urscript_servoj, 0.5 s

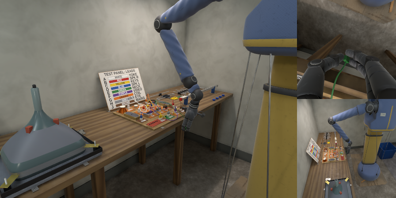R joints -1 75 -93 113 2 -53 67, 16 -552 665, -5 -26 -96, 92 36 -14, 8, tips 0 -18 176, 15 6 176, -15 18 178. Torso joints 922. Base. Camera 953 210 1232, -59 -75 -29, -79 61 0
servoj([-0.0239, 1.3161, -1.6290, 1.9782, 0.0429, -0.9315, 1.1775])
rq_move(242)
set_thumb([0.000, -0.018, 0.176])
set_index([0.015, 0.006, 0.176])
set_middle([-0.015, 0.018, 0.178])
set_torso([0.922])
set_base([0.000, 0.000, 0.0000])

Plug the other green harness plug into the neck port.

servoj([-0.0277, 1.2919, -1.6271, 1.9547, 0.0446, -0.9328, 1.1774])
rq_move(255)
set_thumb([0.000, -0.012, 0.174])
set_index([0.015, 0.004, 0.175])
set_middle([-0.015, 0.010, 0.175])
